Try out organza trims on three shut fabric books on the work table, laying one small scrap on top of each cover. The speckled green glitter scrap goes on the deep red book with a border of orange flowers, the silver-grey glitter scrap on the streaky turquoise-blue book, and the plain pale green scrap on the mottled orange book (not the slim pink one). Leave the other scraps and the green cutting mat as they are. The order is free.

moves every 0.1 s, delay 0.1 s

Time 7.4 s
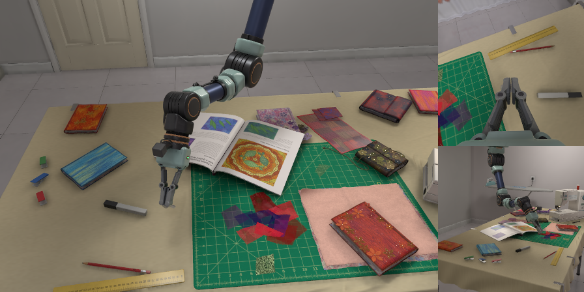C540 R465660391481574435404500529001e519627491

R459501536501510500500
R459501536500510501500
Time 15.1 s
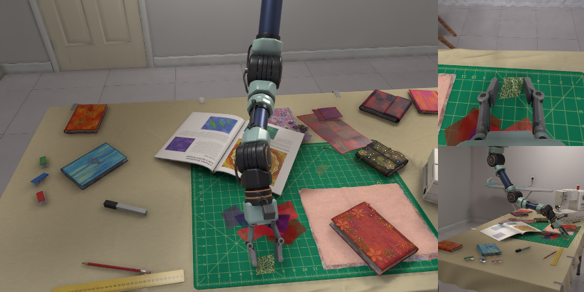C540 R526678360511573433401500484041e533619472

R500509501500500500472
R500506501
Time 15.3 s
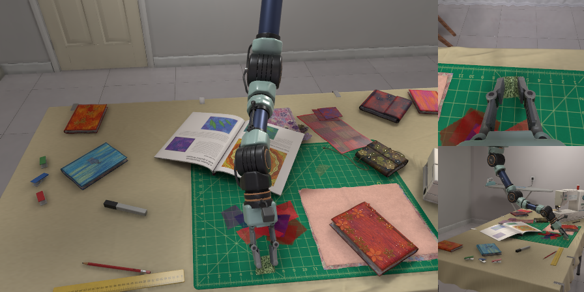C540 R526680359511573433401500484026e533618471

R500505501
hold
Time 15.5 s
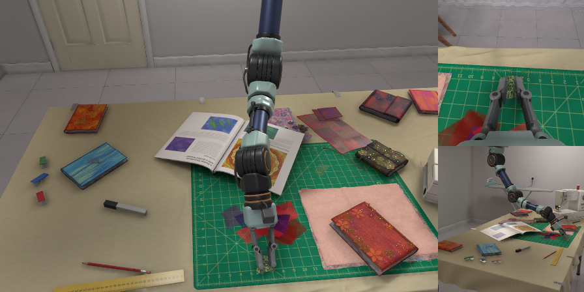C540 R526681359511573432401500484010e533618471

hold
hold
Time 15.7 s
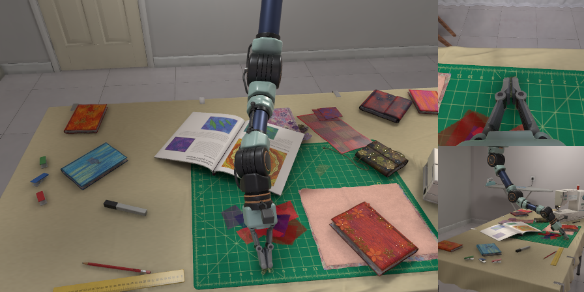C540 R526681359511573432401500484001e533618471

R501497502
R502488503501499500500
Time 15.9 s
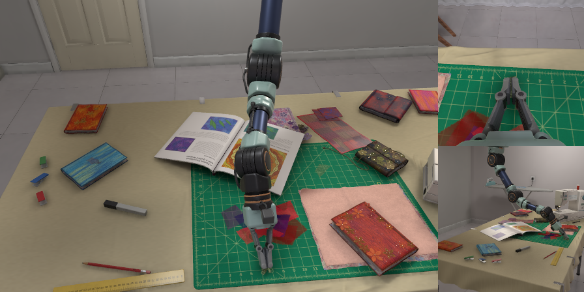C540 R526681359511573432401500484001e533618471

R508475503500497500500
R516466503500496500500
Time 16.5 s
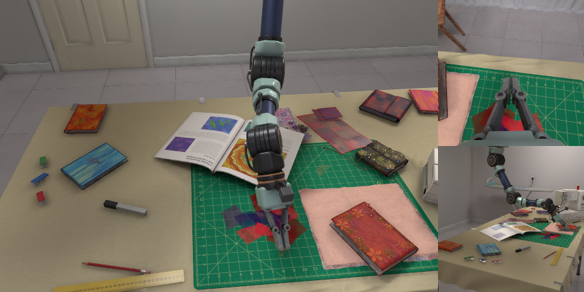C540 R537665362516573434403499476001e537623477

R550489513501491500500
R551494513501491499500
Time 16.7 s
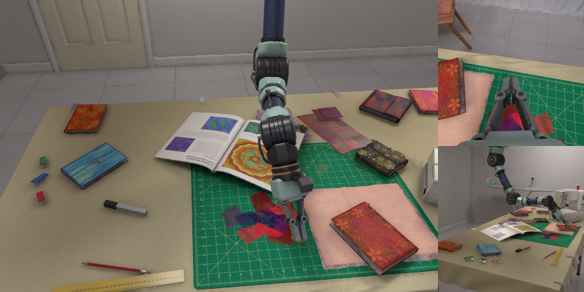C540 R546661365519573435404499471001e540624479

R551499513501491499500
R550501513500491500500
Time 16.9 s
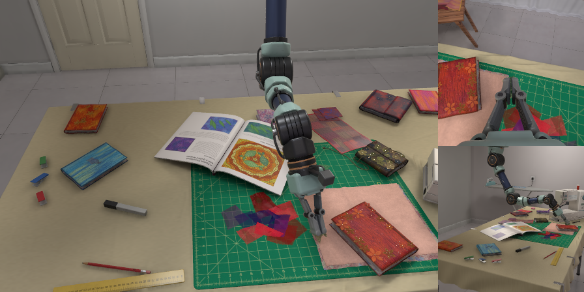C540 R557660367524574437406500465001e543625480

R552503513500490500500
R551506513500491499500
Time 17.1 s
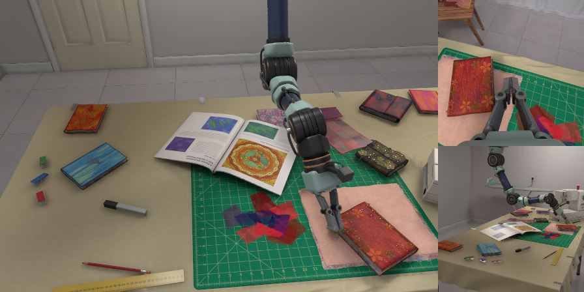C540 R568660370527574438409499459001e546626482

R547510512500491499500
R540512511500492500500
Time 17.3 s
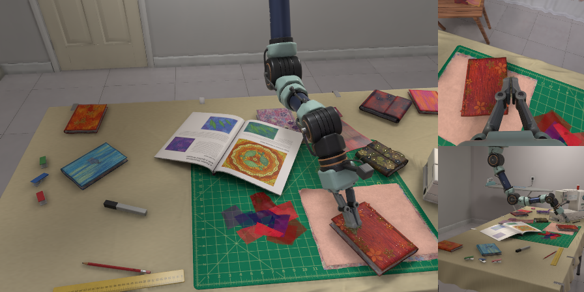C540 R579661372531574440412500453001e549626482

R529514508500494500500
R518513505
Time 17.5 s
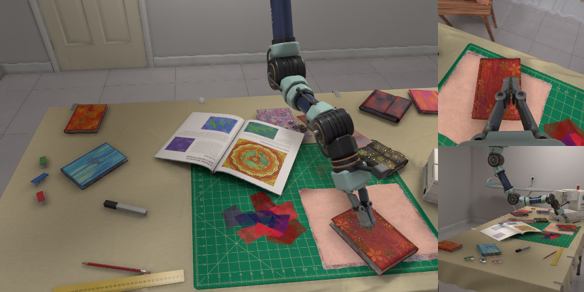C540 R588664375535574442415499448001e552626483

R508509503500498499500
hold
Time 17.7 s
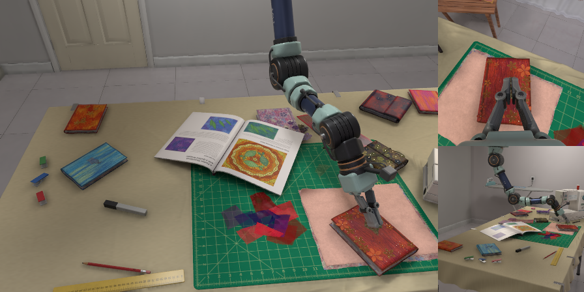C540 R592667376536574443416499446001e553626483

hold
hold
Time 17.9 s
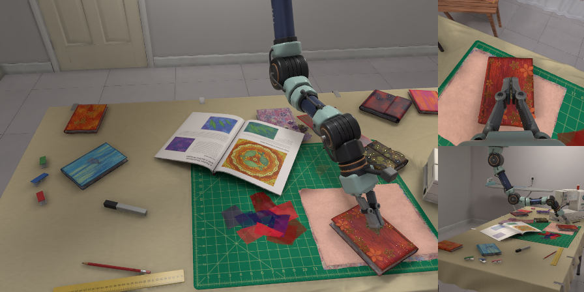C540 R593667376537574443416500445001e553626483

hold
R499505499
R499509498
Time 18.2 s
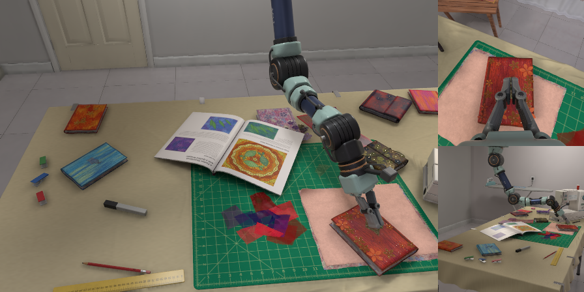C540 R592667376537574443416500445001e553626483

R499511498
R499512499
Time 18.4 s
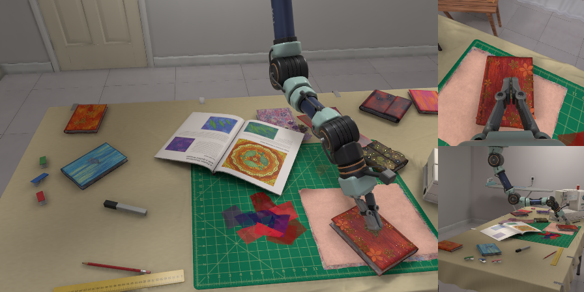C540 R592669376537574443416500445001e553626483

R499511500
R499509500
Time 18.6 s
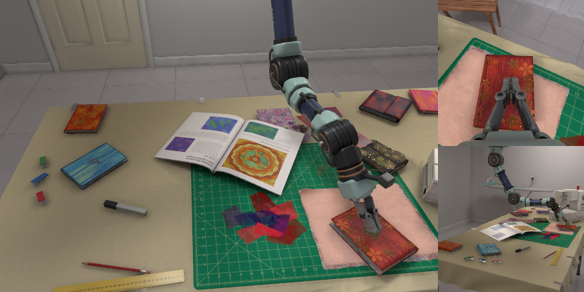C540 R592672375537573443416500445001e553626483

R500505500
R500503500500501500525
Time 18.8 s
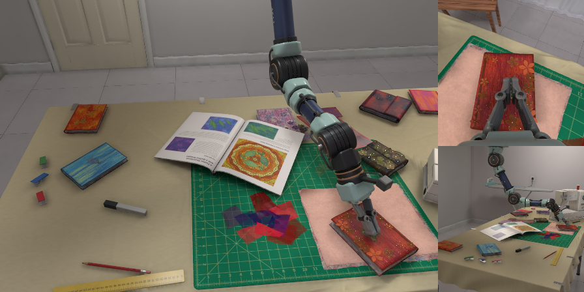C540 R592674375537573443416500445001e553626483

hold
hold
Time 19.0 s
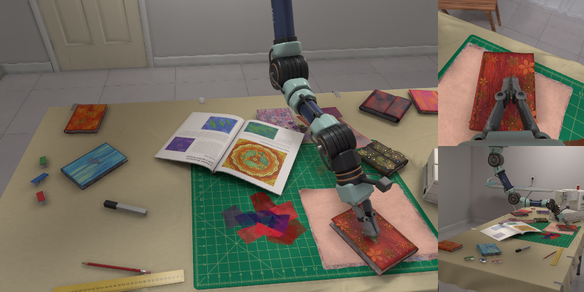C540 R592674375537573443416500446004e553626483

hold
hold
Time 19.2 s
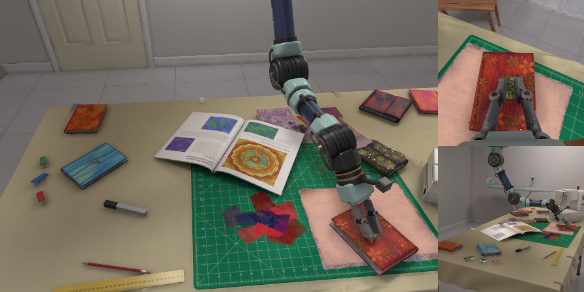C540 R592674375537573443416500446024e553626483

hold
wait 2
R499491504500499501508
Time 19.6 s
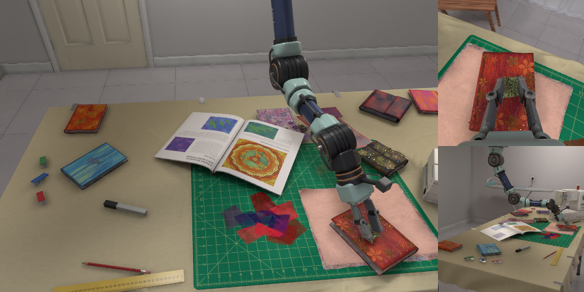C540 R592674375537573443416500446026e553626483

R498480510500499501527
R496474522501499500500
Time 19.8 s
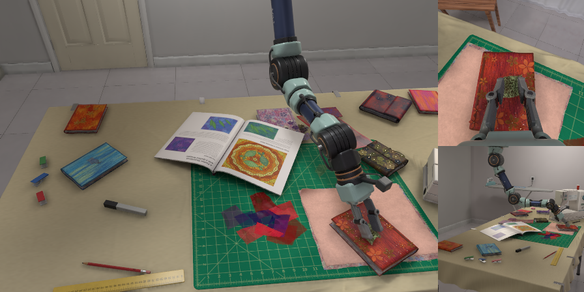C540 R592673376537574443416500445027e553626483

R494474534502499500524
R491479544502499501500
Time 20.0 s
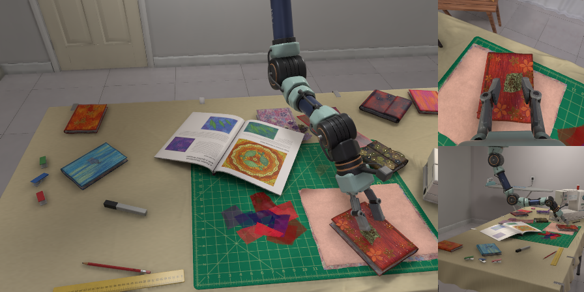C540 R591667380537574444417500445048e552628487

R490483549502498501500
R490490552502498501500
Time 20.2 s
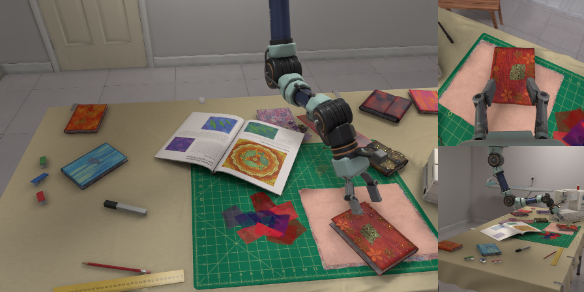C540 R589663389537575445417500444060e550631495

R489495552502498501500
R489501554502498501500
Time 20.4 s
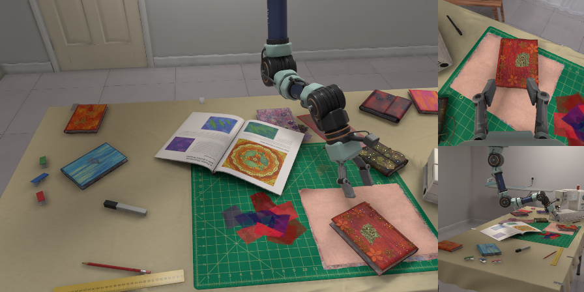C540 R587660400537576446418500443060e548634503

R489505553502498501500
R490511553502498502500
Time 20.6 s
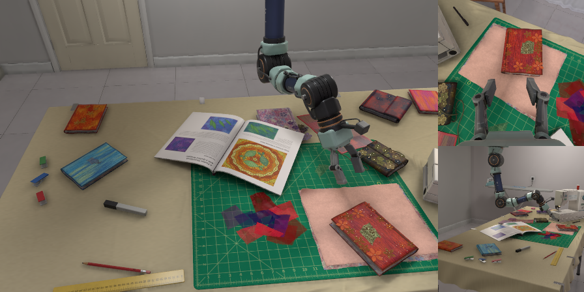C540 R585660411537577447418500442060e546636513

R490517551502498502500
R491523544502498501500
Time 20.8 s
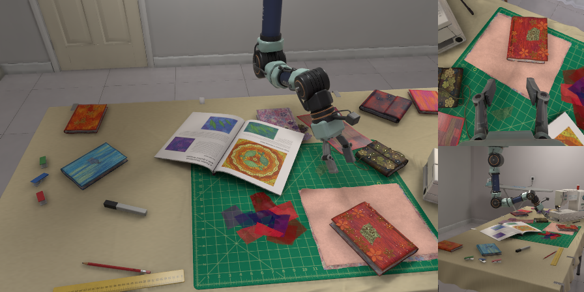C540 R583662422537578449419499441060e544637523

R492528537502498500500
R495526523501498500500
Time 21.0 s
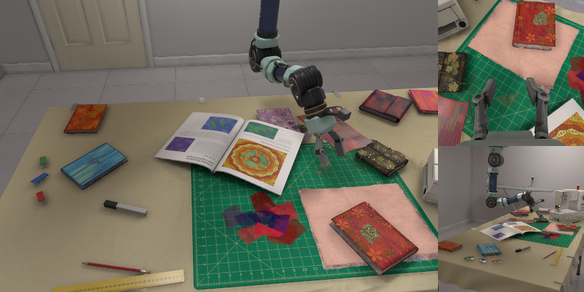C540 R581666432537579450420499440060e541637533

R498522512
R500512503
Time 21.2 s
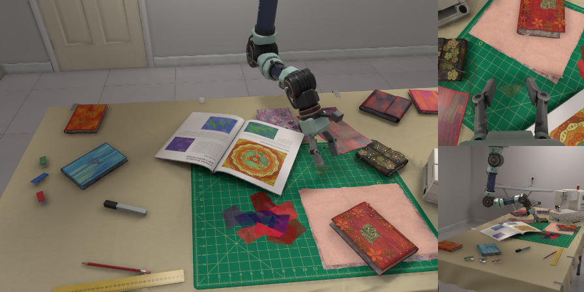C540 R580672438537579451421500439060e540636539

R500504501
hold
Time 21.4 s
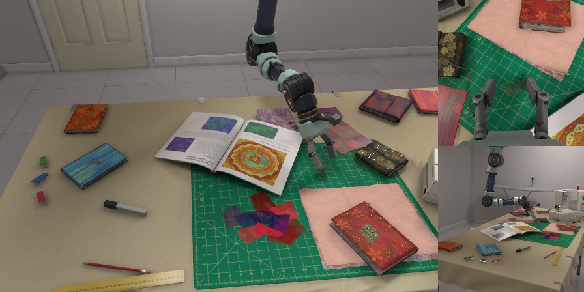C540 R580675438537579451421500439060e539636541

hold
hold
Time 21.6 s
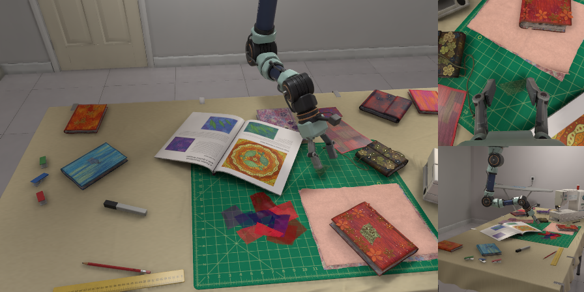C540 R580675439537579452421500439060e539636541

R499504500501500500466
R499508500
R499511500500501500500
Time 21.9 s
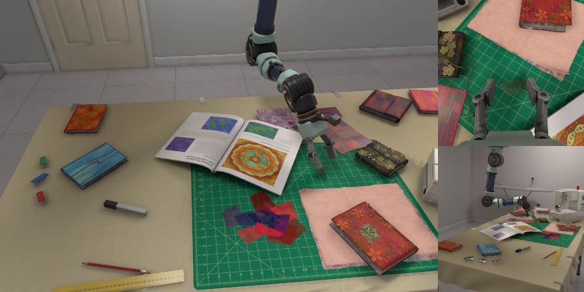C540 R580676439537579452421500439058e539636541

R499511500
R499510500
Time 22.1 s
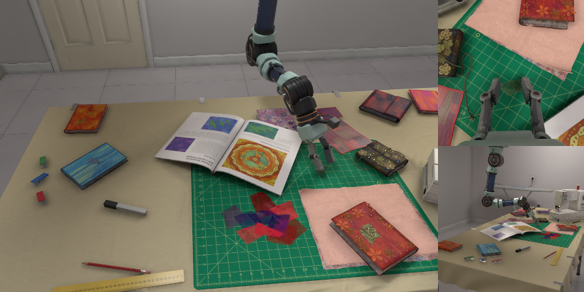C540 R579678438537579452421500439035e539636541

R499508500500500500475
R500506500
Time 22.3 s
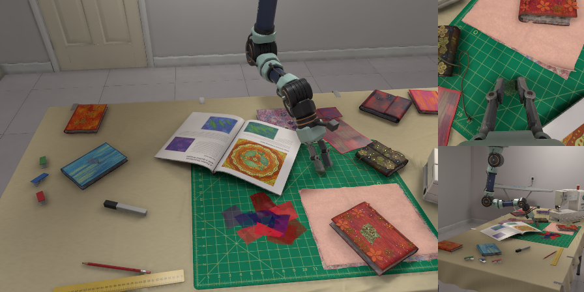C540 R579680438537579452420500439026e539636541

R500504501
hold
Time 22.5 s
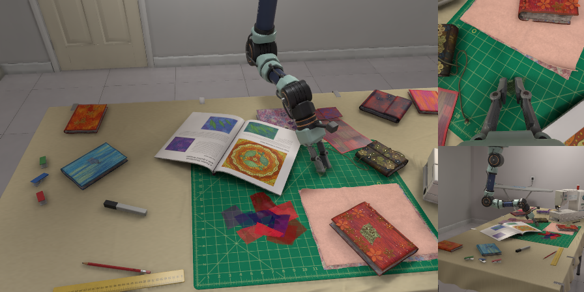C540 R579681438537579451420500439009e539636541

hold
hold
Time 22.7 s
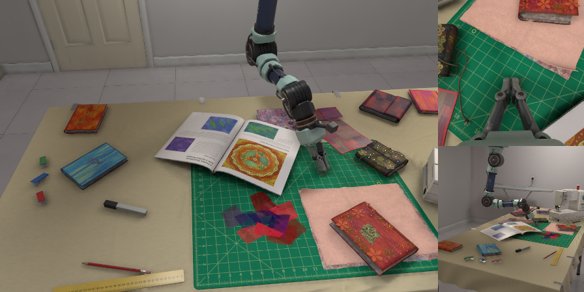C540 R579681438537579451420500439001e539636541

R500495501
R498486501501502501500
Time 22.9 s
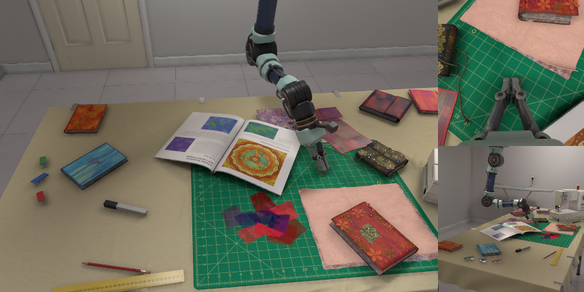C540 R579681438537579451420500439001e539636541

R490472500500505501500
R480465500500508500500
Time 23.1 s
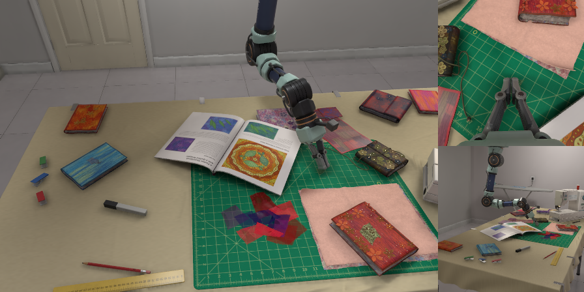C540 R579679439536579451420500440001e539636541

R467464501500511500500
R458470500501513500500
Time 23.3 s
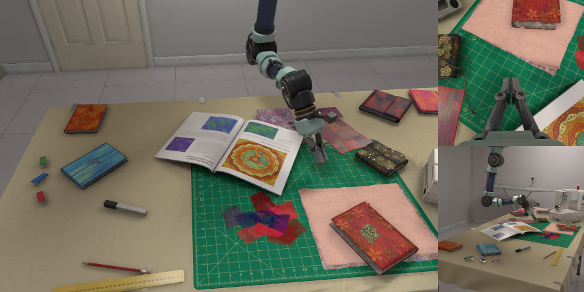C540 R575671439533579449417500445001e540635542

R451477501501514501500
R447484502501515501500
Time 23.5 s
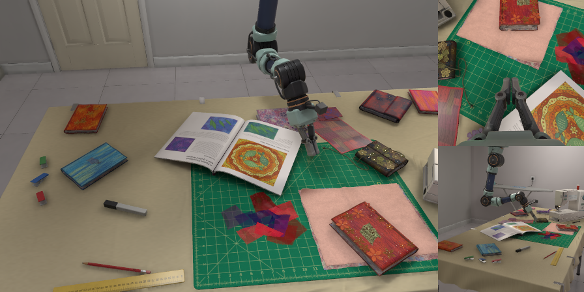C540 R566664439529580447412501452001e541635544

R444491504500516501500
R443496505500517501500
